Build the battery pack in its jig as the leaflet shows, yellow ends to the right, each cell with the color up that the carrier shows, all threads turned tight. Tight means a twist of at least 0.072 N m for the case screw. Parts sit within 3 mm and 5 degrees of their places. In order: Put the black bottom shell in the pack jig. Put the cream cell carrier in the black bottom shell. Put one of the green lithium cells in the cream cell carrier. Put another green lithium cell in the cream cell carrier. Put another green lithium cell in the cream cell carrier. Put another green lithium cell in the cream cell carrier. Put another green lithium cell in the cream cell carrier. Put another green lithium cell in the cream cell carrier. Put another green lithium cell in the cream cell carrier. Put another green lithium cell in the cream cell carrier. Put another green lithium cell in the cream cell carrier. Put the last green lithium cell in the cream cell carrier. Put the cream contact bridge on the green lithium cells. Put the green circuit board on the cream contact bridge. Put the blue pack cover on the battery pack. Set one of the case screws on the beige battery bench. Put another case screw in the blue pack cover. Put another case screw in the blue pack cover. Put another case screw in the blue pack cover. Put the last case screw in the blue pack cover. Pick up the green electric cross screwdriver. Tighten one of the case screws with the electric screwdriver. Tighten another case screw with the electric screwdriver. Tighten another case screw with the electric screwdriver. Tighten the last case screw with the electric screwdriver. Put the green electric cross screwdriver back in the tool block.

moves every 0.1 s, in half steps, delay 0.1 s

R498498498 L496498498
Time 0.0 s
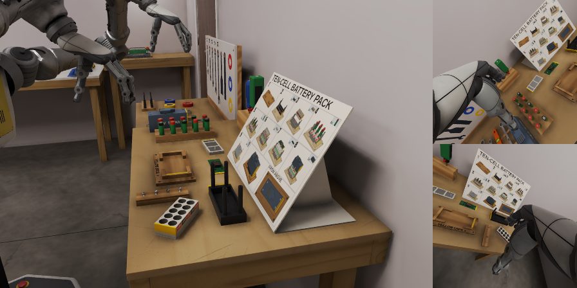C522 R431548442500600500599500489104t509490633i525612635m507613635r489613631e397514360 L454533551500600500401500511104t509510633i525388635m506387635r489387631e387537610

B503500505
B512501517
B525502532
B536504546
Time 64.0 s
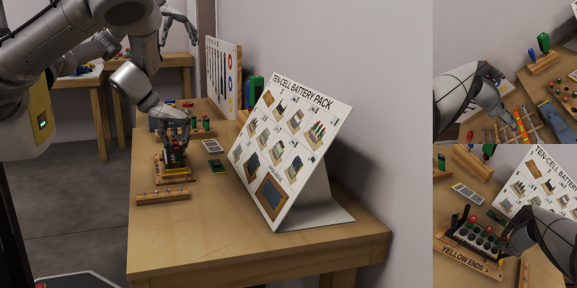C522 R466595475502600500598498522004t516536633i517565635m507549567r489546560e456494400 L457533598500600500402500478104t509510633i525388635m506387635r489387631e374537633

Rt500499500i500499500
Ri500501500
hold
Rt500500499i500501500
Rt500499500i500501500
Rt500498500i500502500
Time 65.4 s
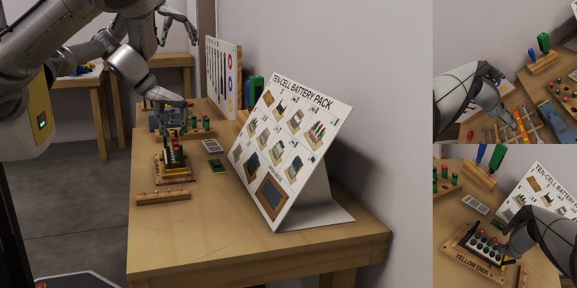C522 R462584489502600500596498528013t515529634i516572635m507547576r489544570e454486411 L457533598500600500402500478104t509510633i525388635m506387635r489387631e374537633

R465490605500488502500e507494604
R463494604502486502500m500500502e503500602
R463498604502486500500m500500502
R465504605502486500500m500500502
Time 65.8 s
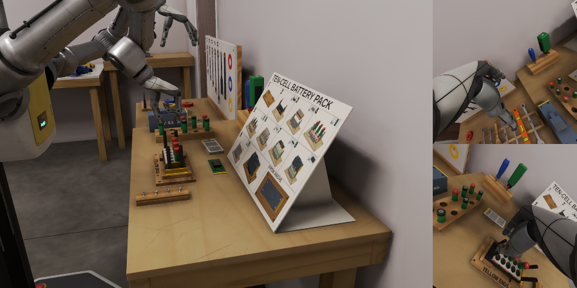C522 R455583511501600500593499536013t515529634i516572635m507546578r489543571e454485433 L457533598500600500402500478104t509510633i525388635m506387635r489387631e375537633

R465510605502486500500m500501502
R465516605502486500500
R465520603502486500500
R467522603502486502500
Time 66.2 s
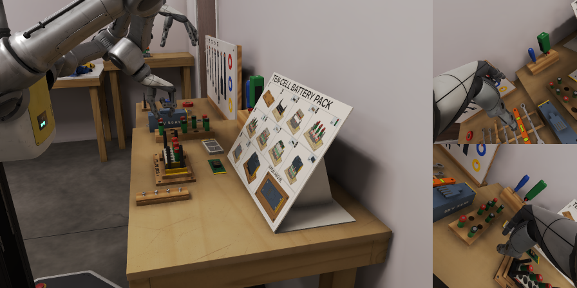C522 R448586534501600499589500545014t515529634i516572635m507547580r489543571e453490454 L457533598500600500402500478104t509510633i525388635m506387635r489387631e375537633

R467524601502488502500e484536589
R470524591502488500500
R475520575502490498500
R484512549504494500500
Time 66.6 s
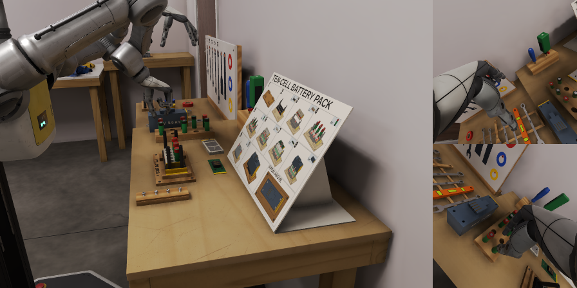C522 R442590551500600499585501552014t515529634i516572635m507547580r489543571e450495467 L457533598500600500402500478104t509510633i525388635m506387635r489387631e375537633

R493504520504496500500
hold
R500498496
hold
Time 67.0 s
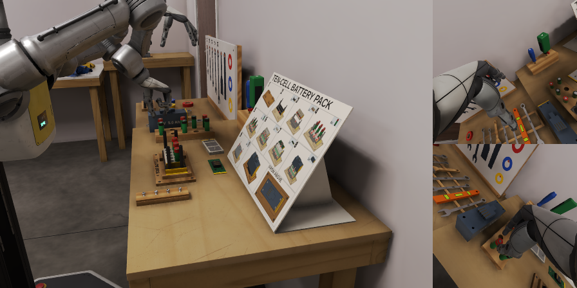C522 R441592556500600500584500554014t515529634i516572635m507547580r489543571e449498472 L457533598500600500402500478104t509510633i525388635m506387635r489387631e375537633

R500504498
R500516496
R500524496
R498524496
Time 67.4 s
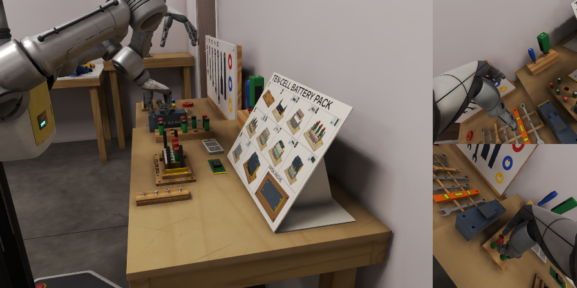C522 R441595556500600500584500554014t515529634i516572635m507547580r489543571e450500473 L457533598500600500402500478104t509510633i525388635m506387635r489387631e375537633

R498516498
hold
hold
hold
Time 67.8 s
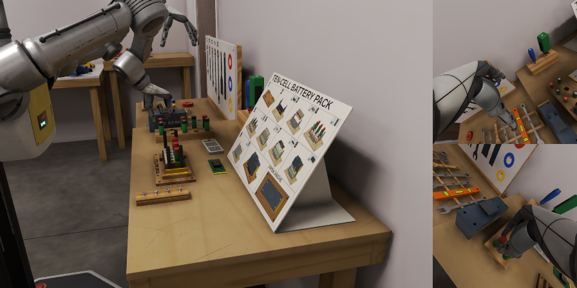C522 R441597556500600500584500554014t515529634i516572635m507547580r489543571e450501474 L457533598500600500402500478104t509510633i525388635m506387635r489387631e375537633

hold
Rt500502500
Rt501506500i500496500
Ri501492500
Rt501505500i501491500
Rt501505500i500496500
Rt500504499i500498499
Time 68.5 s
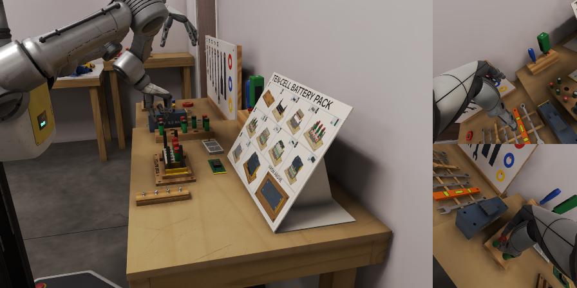C522 R441597556500600500584500554006t516534635i517566636m507547580r489543571e450501474 L457533598500600500402500478104t509510633i525388635m506387635r489387631e375537633

Rt501511497i501492497m500500498r500501498
Rt501516494i502485494m500500496r500500497
Rt502517494i503484494
R498494498t501517494i503483494m500500497r500500497
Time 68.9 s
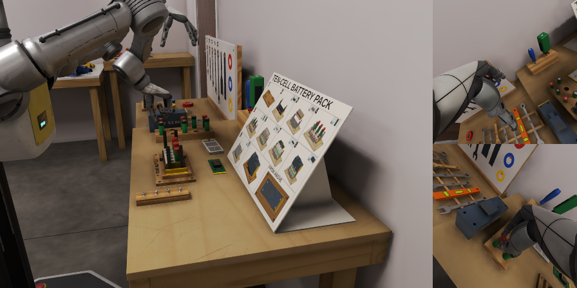C522 R441597556500600500584500554004t516536634i517565635m507547578r489544569e450501474 L457533598500600500402500478104t509510633i525388635m506387635r489387631e375537633

R498486498t502517495m500500497r500500497
R498472496t501517495m500500497r500500497
R498460496t501517495m500500497r500501497
R500442492500502500500t501517494m500500497r500501497
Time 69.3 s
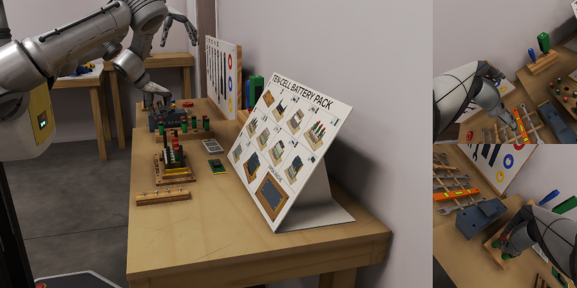C522 R441594556500600500584500554004t516536634i517565635m507547574r489543566e449500473 L457533598500600500402500478104t509510633i525388635m506387635r489387631e375537633

R503428484t501517494m500500497r500501497
R508416462500506500500t501517494m500500497r500501497
R513416437500510500500t501516494m500500497
R520432413500514500500t501516494m500501497r500501498
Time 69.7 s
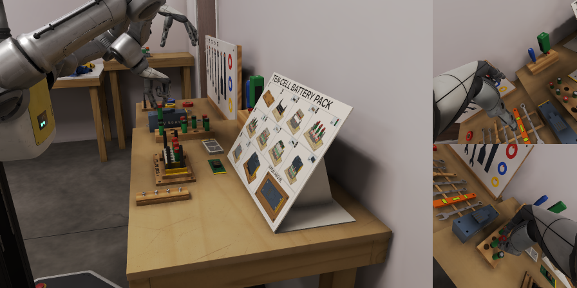C522 R442578551500600501586500551004t516537634i517565635m507548570r489545562e449488462 L457533598500600499402500478104t509510633i525388635m506387635r489387631e375537633

R525454397498516500500t501516494r500501499e506460414
R527474389498518500500t501516495
R527484387498520500500t501516495
R527490385498520500500t501516495
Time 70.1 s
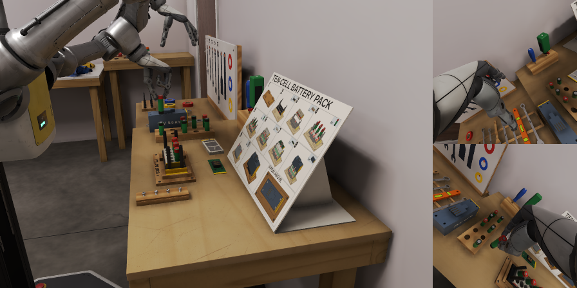C522 R447570530501600501591499541004t516536634i517565635m507548568r489546560e450481442 L457533598500600499402500478104t509510633i525388635m506387635r489387631e375537633

R527492383498520500500t501517495
R527494383498518500500t501517495e498490402
R525498389498518500500t501517495e496494406
R520512409498516500500t501517494e501506428
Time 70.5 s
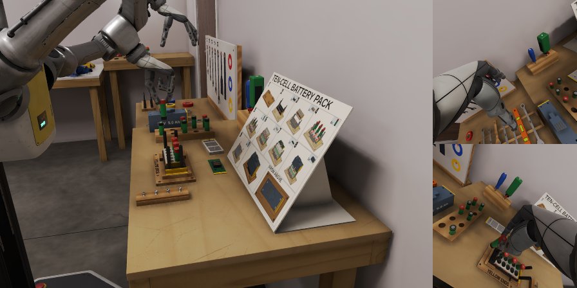C522 R453568507501600501596499529004t516536634i517565635m507548568r489546560e450479422 L457533598500600499402500478104t509510633i525388635m506387635r489387631e374537633

R515530435498512502500t501517494e508516456
R508550464t501517494
R503560486t501516494
R498566496t501516494
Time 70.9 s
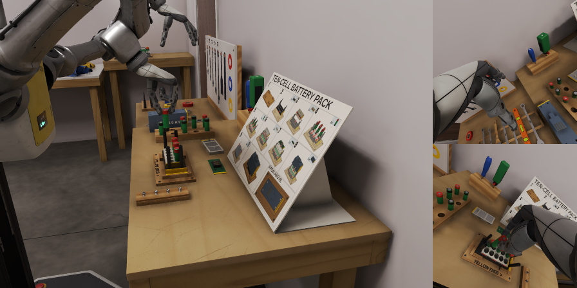C522 R456575496500600500598500522004t516537634i517565635m507548568r489546560e453483417 L457533598500600500402500478104t509510633i525388635m506387635r489387631e374537633

R498562498t501517495
R496538498t501517495
R496514498t501517495
Rt501517494
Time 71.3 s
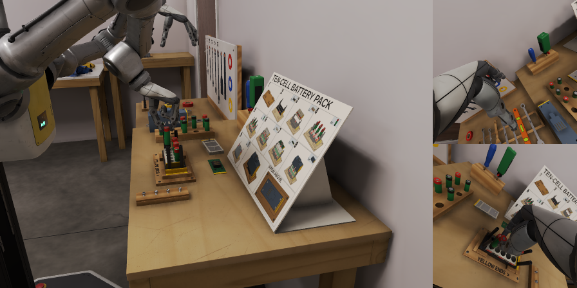C522 R456586496500600500598500522004t516536634i517565635m507548568r489546560e456488422 L457533598500600500402500478104t509510633i525388635m506387635r489387631e374537633

Rt501517494
Rt501517494
R498504496500500498500t501516494
R498510494498500496500t501516494
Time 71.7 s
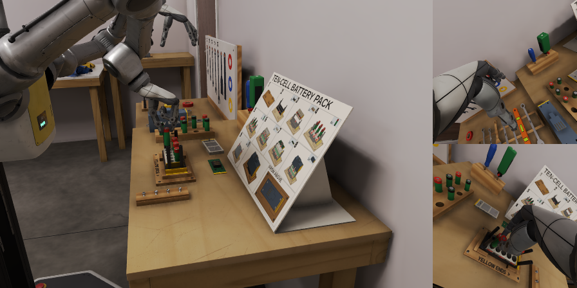C522 R456586496500600500598500522004t516537634i517565635m507548568r489546560e457489422 L457533598500600500402500478104t509510633i525388635m506387635r489387631e374537633

R498520496t501516495
R498524498t501517495
R498516498t501517495
Rt501517495
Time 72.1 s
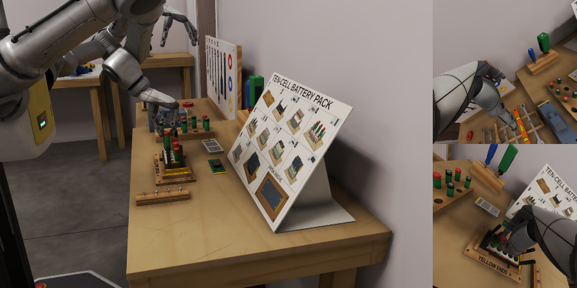C522 R456590495502600499598499522004t516536634i517565635m507548568r489546560e458491425 L457533598500600500402500478104t509510633i525388635m506387635r489387631e374537633

Rt501517494
Rt501517494
R498500498t501517494
Rt501513496i502488496
